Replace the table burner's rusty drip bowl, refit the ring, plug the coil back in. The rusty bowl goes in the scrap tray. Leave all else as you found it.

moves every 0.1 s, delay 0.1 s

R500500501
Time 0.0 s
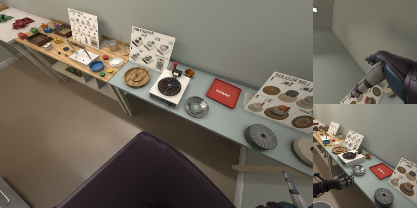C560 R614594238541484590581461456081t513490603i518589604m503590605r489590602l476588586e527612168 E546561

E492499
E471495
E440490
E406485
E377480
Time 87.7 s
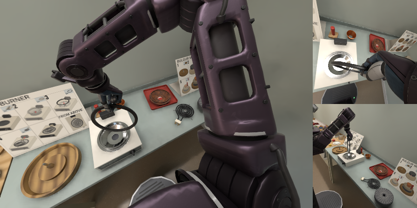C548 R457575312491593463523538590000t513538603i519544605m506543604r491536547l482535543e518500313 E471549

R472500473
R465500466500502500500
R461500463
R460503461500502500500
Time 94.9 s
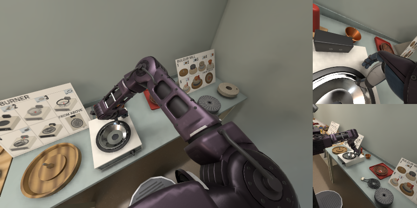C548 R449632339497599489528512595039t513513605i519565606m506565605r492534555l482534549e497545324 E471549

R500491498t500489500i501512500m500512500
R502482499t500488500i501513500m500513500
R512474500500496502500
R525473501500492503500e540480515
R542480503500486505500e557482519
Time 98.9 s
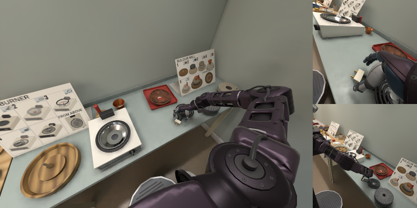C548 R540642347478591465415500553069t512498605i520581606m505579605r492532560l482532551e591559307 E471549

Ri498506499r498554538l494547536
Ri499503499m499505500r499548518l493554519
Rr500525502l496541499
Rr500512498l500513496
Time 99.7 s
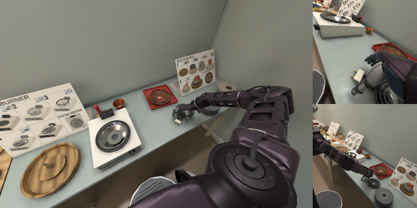C548 R540643347479592467415500553069t513499605i518581606m503582606r489581602l476578590e591560307 E471549

R495514498505504497500t500503500i500497500m500496500r500496500
R496515499504503497500t500504500m500500499
R497515499t500513500i500496500m500499500e497510501
R498513500t500504500i500499500e496511502
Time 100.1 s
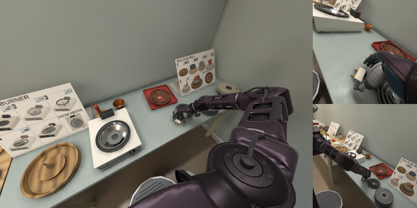C548 R539648347481594473418500557058t513505605i518575606m503576605r489575602l477574592e590562308 E471549

R499513498t500497500m500498500e498511499
R499508499e498507500
Rt500495500e499503500
hold
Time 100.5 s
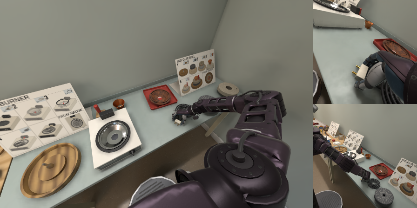C548 R538653347481594473418500557056t512505605i518574606m503574605r489574602l477574592e589565308 E471549

hold
hold
Rt500504500i500497500m500495500r500495500l500497500
Rl500497500
Ri500497500m500495500r500495500l500498499
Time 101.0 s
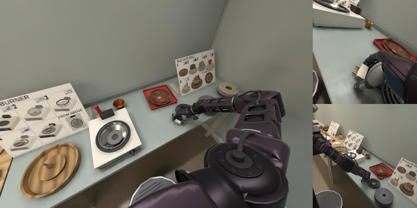C548 R538653347481594473418500557054t512506605i518573606m503572605r489572602l477571593e589565308 E471549

Rt500504500i500496500m500495500r500495500l499501499
Rt500504500m500495500r500495500
Rt500504500i500496500m500495500r500495500l499498499
Rt500504500i500495500m500495500r500495500
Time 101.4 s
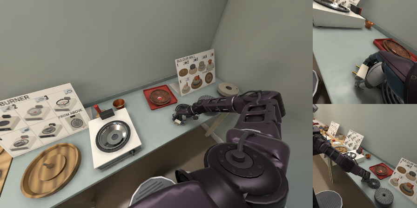C548 R538653347481594473418500557044t513510605i517568606m503566605r490566602l477571592e589565308 E471549

Rt500504500i500495500m500495500r500495500l500496500
Rt500504500i500495500m500498500r500495500l500495500
Rt500499500i500494500m500501500r500495500l500495500
Rt500500499i500499500m500499500r500496500l500494500
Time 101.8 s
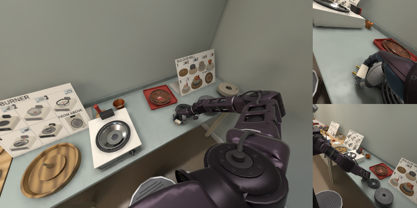C548 R538653347481594473418500557038t513513605i517563606m503563606r490560602l477565592e589565308 E471549

Rt501514497i500493498m500495498l500495500
Rt503531491i500486496m500491497
Rt504540485i500479494m500488497
Rm500489497r500494498
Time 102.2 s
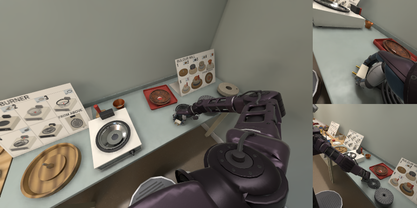C548 R538653347481594473418500557035t513515604i518562605m503562605r490557602l476559592e589565308 E471549

Rt504538485i499478493m501487496l500498500
Ri499477493m501486496
hold
hold
R499498500499500501500
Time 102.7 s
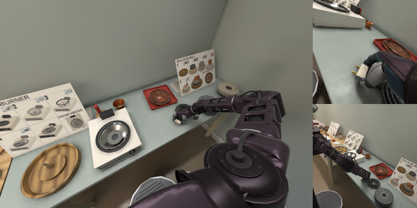C548 R538653347481594473418500557034t513516604i519562605m504562605r489557602l476558592e589565308 E471549

R499497500496500503500
R500496500492500505500
R500495501490500507500e496510501
R501495501487500508500i498478493l501497500e494514501
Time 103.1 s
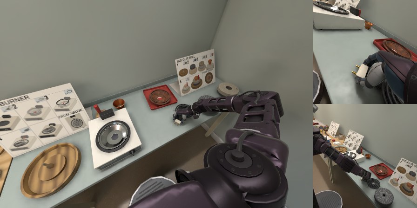C548 R538652347477592467417500556034t513515604i519562605m504562605r489556602l477558592e588566308 E471549

R501495501485501510500e491517503
R500494501485500510500e489517504
R500494501487500509500r501497500l500500499e489516504
R500495500490500506500e492514502
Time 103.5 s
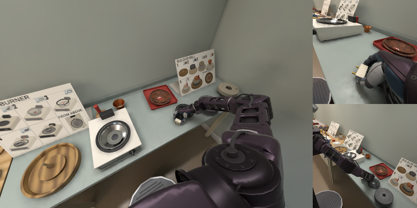C548 R538650348466581452418500557034t513516604i517562605m504562605r489553601l477556592e585573310 E471549

R500497500493500505500
R499498499496500503500t503538485i500477493r500501500l500499500
R499499499r500502501
Rr500501500
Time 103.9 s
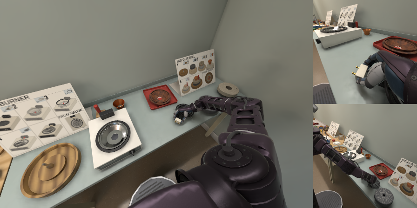C548 R538649348462575445418499557034t513516604i517562605m504562605r490553601l478556591e583575310 E471549

Rr500498500
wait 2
Rr500494501l499506500
Rr501486493l501508501
Rr501486493l501514499
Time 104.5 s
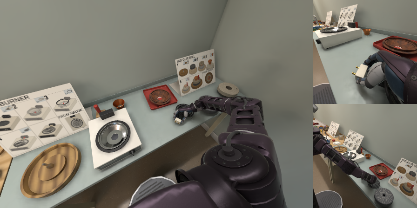C548 R538649348462575445418499557034t513516604i518562605m504562605r490548602l478560591e583575310 E471549

R499499499499500500500r501486493l501514498
Ri499478493r501486492l500514497
Rl499514497
Rm500488497r502487492l498513496
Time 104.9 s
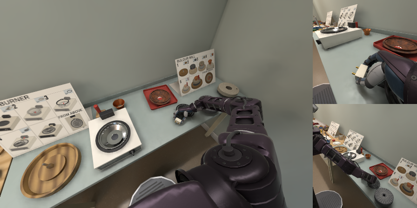C548 R538649347462574445418500557034t514515604i517561605m504561605r490544599l478577589e583575310 E471549

Rm500489497r502487492l498512495
Rt501539484l498510495
hold
hold
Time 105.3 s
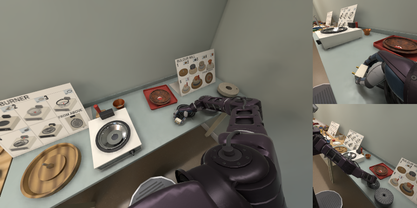C548 R538649347462574444418500557034t514515604i517561605m503561605r488541598l476591584e583575310 E471549

R499493499503501498500
R499484497506501496500
R498472494508503494500e527474483
R495464488509507494500
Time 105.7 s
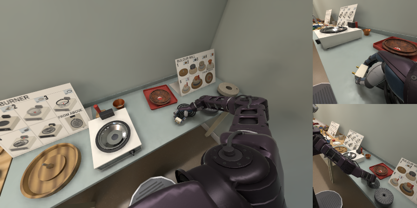C548 R538644347464578449418500558034t514515604i517561605m503561604r488541598l475591583e588570307 E471549

R492463481507512495500
R490467474505517497500
R488473471502520498500
R488476472501521499500
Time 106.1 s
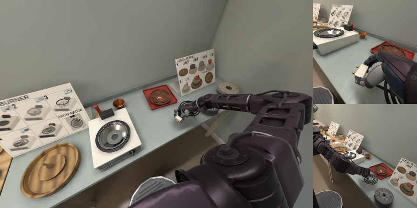C548 R535632339460583462431500573034t514515604i517561605m503561604r488541598l475591583e599555297 E471549

R489478480500521500500
R492478488500521500500
R494479498500520499500
R496479505500519499500
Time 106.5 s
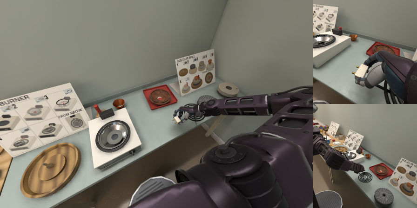C548 R532624334451583474454500589034t514515604i517561605m503561604r488541598l475591583e602545292 E471549

R496479512500519500500
R496478518501520500500e486465514
R497478524501520499500e479463520
R497478528500520499500e475462522
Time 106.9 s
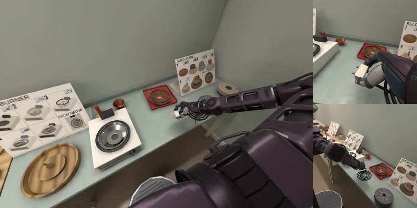C548 R531617341446583487477500597034t514515604i517561605m503561604r488541598l475591583e597533296 E471549

R498479530500519499500e472466521
R499481530500518499500e470468520
R500484525501515499500e472474517
R500488519500511499500e478481512
